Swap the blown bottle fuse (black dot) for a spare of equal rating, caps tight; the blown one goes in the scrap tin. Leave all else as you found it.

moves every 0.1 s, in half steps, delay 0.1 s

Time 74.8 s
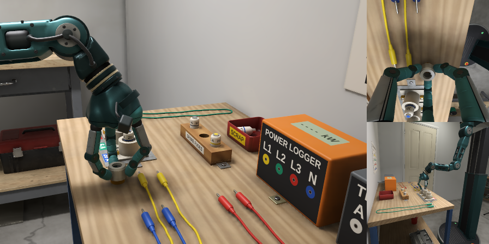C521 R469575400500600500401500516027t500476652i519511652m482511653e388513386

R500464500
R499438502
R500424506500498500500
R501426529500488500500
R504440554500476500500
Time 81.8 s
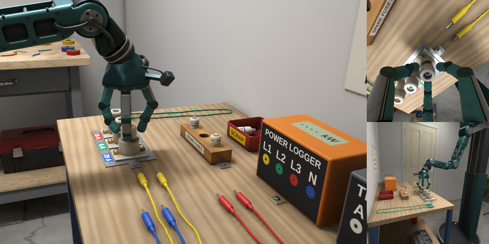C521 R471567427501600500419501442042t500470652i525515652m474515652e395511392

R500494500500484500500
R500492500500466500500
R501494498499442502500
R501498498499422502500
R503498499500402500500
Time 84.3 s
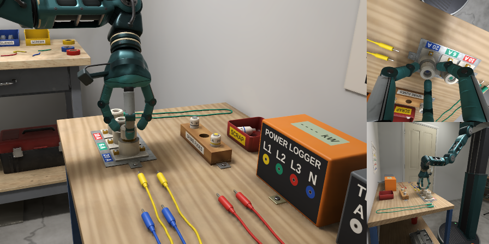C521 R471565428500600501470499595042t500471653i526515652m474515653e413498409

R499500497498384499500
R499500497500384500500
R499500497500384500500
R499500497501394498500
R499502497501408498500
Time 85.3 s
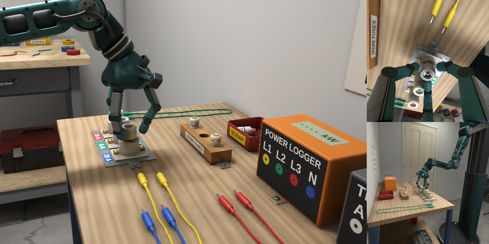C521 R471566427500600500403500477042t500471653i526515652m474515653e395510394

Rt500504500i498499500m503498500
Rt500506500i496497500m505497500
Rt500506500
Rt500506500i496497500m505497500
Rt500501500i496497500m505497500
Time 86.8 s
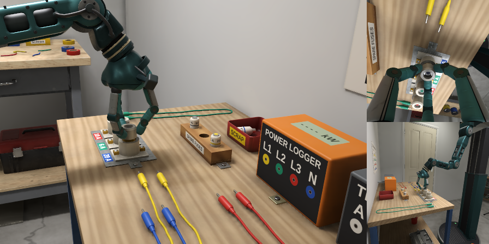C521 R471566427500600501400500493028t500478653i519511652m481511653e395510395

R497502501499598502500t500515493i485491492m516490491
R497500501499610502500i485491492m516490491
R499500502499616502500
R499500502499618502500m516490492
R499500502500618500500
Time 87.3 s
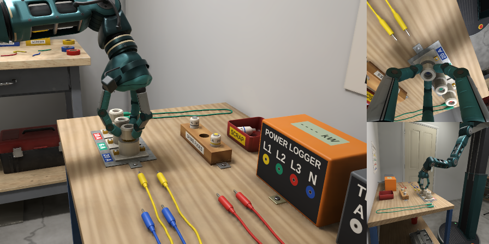C521 R471566427500600501433499574027t500478652i519511652m481511652e403505403

R499500502500618500500
R499500502502618501500
R501500503503618499500
R501500503503618499500
R501500503504618500500
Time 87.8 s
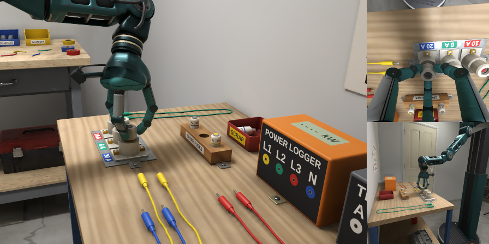C521 R471567427502600501530499595027t500478652i519511652m481511652e419492411

R502500501506618500500
R502500501506618500500
R502500501504618500500t500514494i485491492m516489491
R502500501504618502500
R503500499503618503500
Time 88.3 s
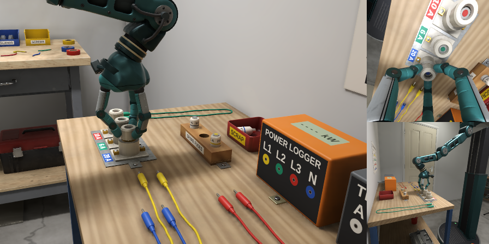C521 R471567427503600501597497523027t500478652i519511652m481511652e430483408

R503500499503618503500
R503500499501618503500i485491492m516489491
R503500499501618503500i485491492m516489491
R503500499502618501500i485491492m516489491
R501500498502618501500i485490492m516489491
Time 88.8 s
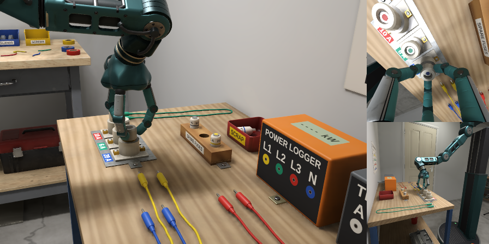C521 R471567427500600500569500428027t500478652i519511652m481511652e423494397

R501500498500618500500i485491492m516489491
R501500498500618500500i485490492m516489491
R499500497501618498500i485490492m516489491
R499500497501616498500i485490492m516489491
R499500497501606498500i485490492m516489491
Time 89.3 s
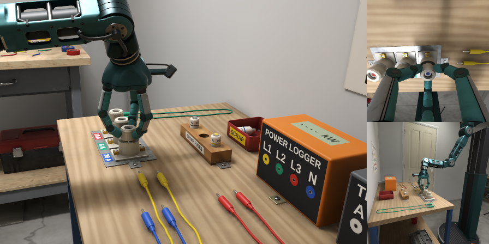C521 R471567427500600500473500404027t500478653i519511652m481511652e405507391

R499500497498592499500i485490492m516489491
R498500499498570499500i485490492m516489491
R498500499498550499500i485490492m516489491
R499500497500528500500t500512495i488492494m513490493
Rt500510496i490493495m511492494
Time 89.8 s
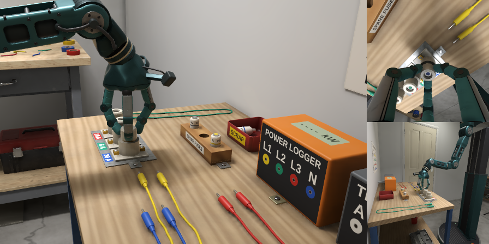C521 R471567427500600500420500441027t500478653i519511652m481511652e396510392

Rt500511496i489493495m511491494
Rt500513495i488492494m513490493
Rt500510496i490493495m511492494
Rt500503499i497498499m504497499
Rt500499500i501500500m499500500
Rt500499500i501501500m499501500
Rt500498500i502501500m498501500
Ri502501500m498501500
R500500500t500494499i505503500m495503500
Ri504502500
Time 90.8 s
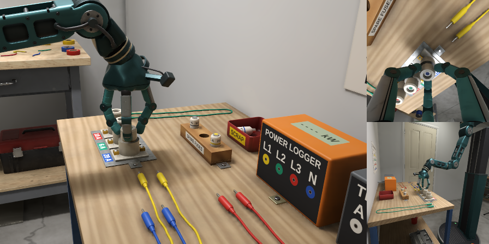C521 R471567427500600500419500442033t500475653i522512652m479512653e396511392

hold
Rt500499500
R500498500500498500500
R500494500500484500500
R500488500500464500500
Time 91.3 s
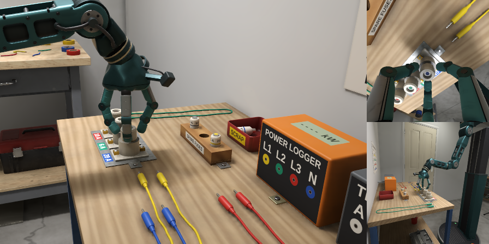C521 R471567427500600500419500441043t500470652i525515652m474515653e396511392

R500490500500434500500
R501496498500410500500
R503500499500392500500
R503500499500384500500
R504500500500382500500
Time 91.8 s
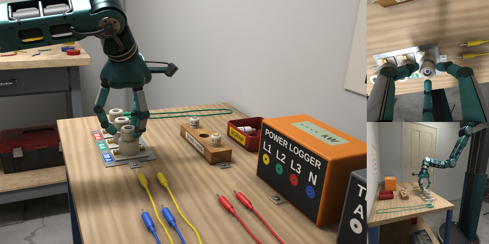C521 R471565427500600500477500403043t500470652i525515652m474515653e402508391

R504500502500382500500
R502498501500384500500
R502498501500382500500
R502500501500382500500
R501500503500384500500
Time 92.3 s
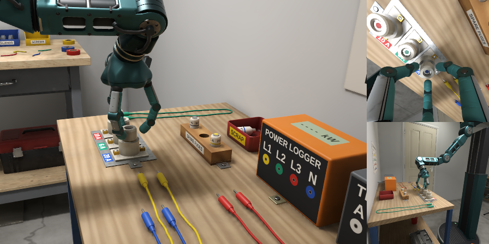C521 R472565427501600500573499431043t500470652i525515652m474515653e420497396

R498500504500382500500
R499498502500382500500
R499498502498382499500
R497498503498382499500
R497500503498382499500
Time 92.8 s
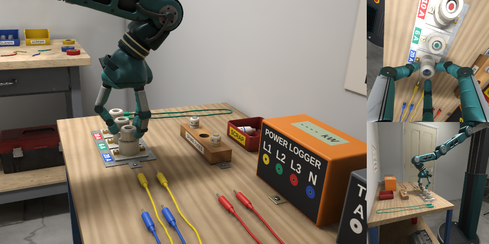C521 R472565427501600501596499528043t500470652i525515652m474515653e433481407

R497502501498384499500
R498500499498382499500
R498500499497382501500
R498500499497384501500
R497500501498384499500
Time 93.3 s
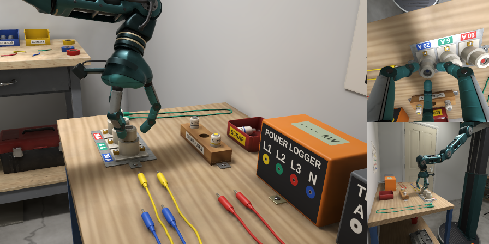C521 R472565428500600501525499597043t500470652i525515652m474515653e423489412

R496500498498386499500
R496502498498396499500
R498508499500420500500
R498512499500446500500
R501510498500472500500
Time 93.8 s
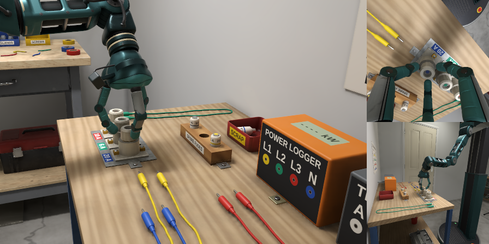C521 R471566428500600500443500582043t500470652i525515652m474515653e407502406

hold
hold
Rt500503500i498499500m503498500
Rt500505500i496498500m505497500
Rt500505500
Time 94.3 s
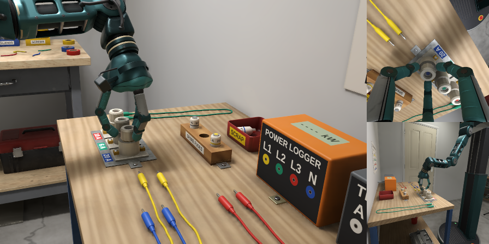C521 R471567427500600500436500577040t500471652i525514652m475514653e405504405

Rt500505500i496498500m505497500
Rt500505500i496498500m505497500
Rt500502500i496498500m505497500
Ri499500500m502499499
Rt500513494i485491492m517490491
Rt500526486i471483480m531482478
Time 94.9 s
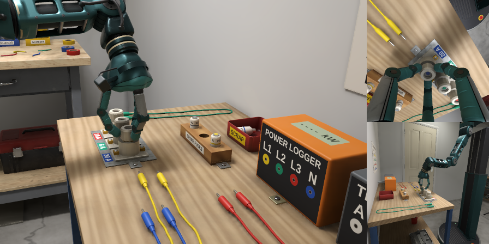C521 R471567427500600500436500577030t500476653i520512653m480511653e405504405

Rt500534479i462478469m539477467
R500498500500502500500t500532480i463479470
R500498500500516500500m538478469
R499496502500536500500t500531481i464479471
R499496502500564500500t500529483i466480474m536479472
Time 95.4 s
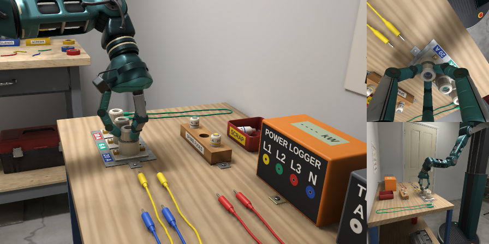C521 R471567427500600500442500582026t500479651i519511651m482511652e406503405

R499498502501590498500t500524488i472484482m530483480
R499498502503608499500t500526486i470482479m532481477
R499498502503616499500t500524487i471483481m530482479
R502498501503618499500t500527485i468481477m534480475
R502498501503618499500t500530482i465480473m537479471
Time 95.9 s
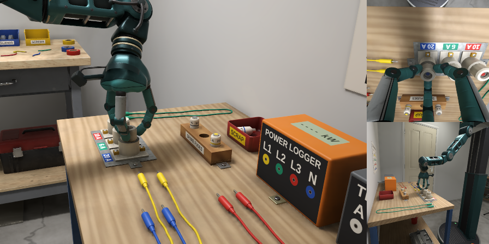C521 R471567427502600501523499597026t500478651i519511651m482511652e418493411

R502496501504618500500t500531481i464479471m538478469
R502496501504618500500
R502498501504618502500
R502496501504620502500
R503496499504620502500
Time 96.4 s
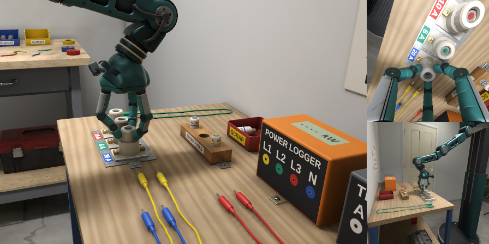C521 R471568427503600501596497529026t500479651i518511651m482511652e431482409

R503498499504618502500
R503498499503616503500
R503496499501616503500
R503498499501618503500
R501498498502618501500t500528484i467480475m535479473
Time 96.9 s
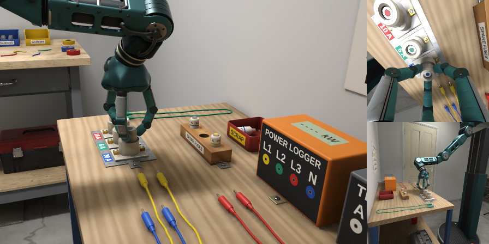C521 R471568427500600499574499433026t500478651i518511651m482511652e424493398

R501496498501618498500t500531482i464479472m538478469
R501498498501618498500i464479471
R499498497501614498500
R499496497501606498500
R500496500500582500500
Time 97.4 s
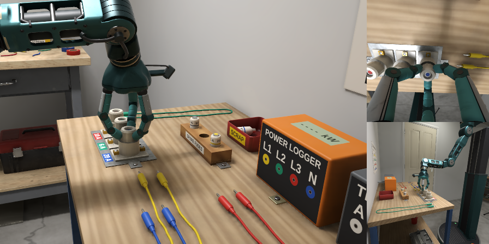C521 R471568427500600500482500402026t500478651i518511651m482510652e406506392

R500496500500556500500
R499496497501530498500
hold
hold
hold
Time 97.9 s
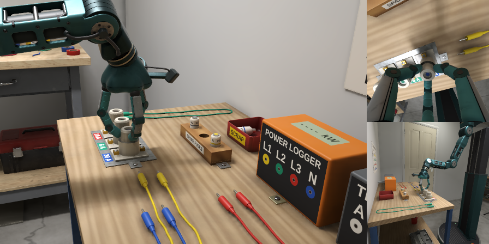C521 R471568427500600500452500412026t500478652i519511651m482510652e400509391

R502498501500508500500t500517492i479488488m521487487
Rt500501500i499500500m500500501
Rt500499500i501500500m499501500
Rt500499500i501500500m498501500
Rt500499499i501501499
Rt500498499i502501499m499500499
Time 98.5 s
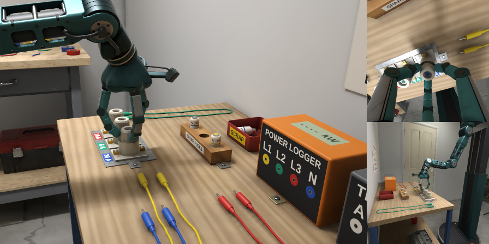C521 R471567427501600500450501413032t500475653i521512652m479512653e400509391

R498500499t500495500i504502500m495503499
Rt500496500i504502501m495503499
hold
Rt500499500m499501500
R498492499t500504500i496498500m503498500
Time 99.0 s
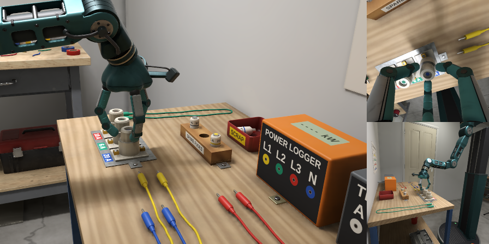C521 R471567427501600500449501414041t500471652i525514652m474515652e399509391

R498478499
R494456498501500498500t500493500i507504500m494503500
R488438493502500494500t500485500i514508500m488507500
R469434485505500487500t500484500i515508500m487508500
R449446477511500479500
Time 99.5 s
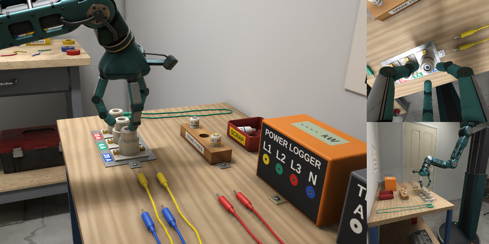C521 R470559427502600501449502414050t500466652i528516652m471517652e398510390

R431462468513500473500
R424470465515500469500
R427472466515500469500
R433476468514500471500
R446482474510500476500
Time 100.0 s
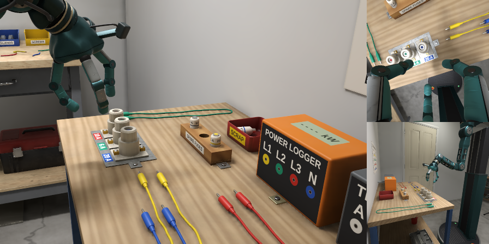C521 R455548420526596512452523415070t500456652i537522652m462522652e371516381

R460488482507500483500
R478492491504500491500
hold
R500500500501500498500
hold
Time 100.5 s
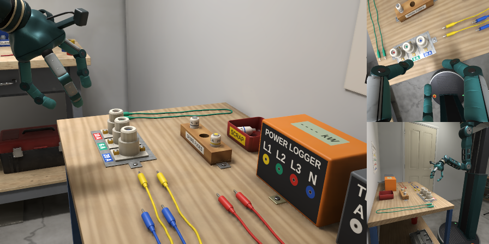C521 R446545416538591518456535417070t500456652i537522652m462522652e354514378

hold
hold
R498500499
hold
hold
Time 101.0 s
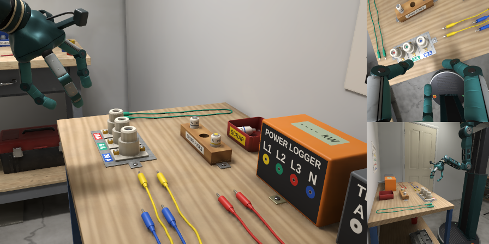C521 R446545416539590518456535417070t500456652i537522652m462522652e353514378

hold
hold
hold
hold
hold
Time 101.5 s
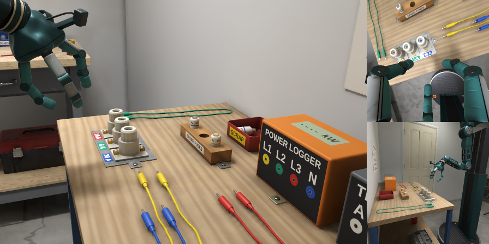C521 R446545416539590518456535417070t500456652i537522652m462522652e353514378

hold
hold
hold
hold
hold
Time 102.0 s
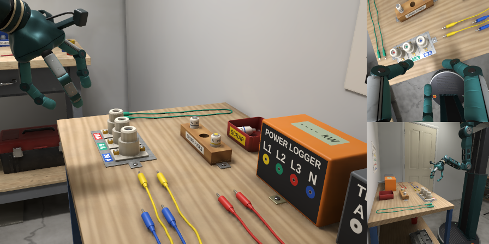C521 R446545416539590518456535417070t500456652i537522652m462522652e353514378

done
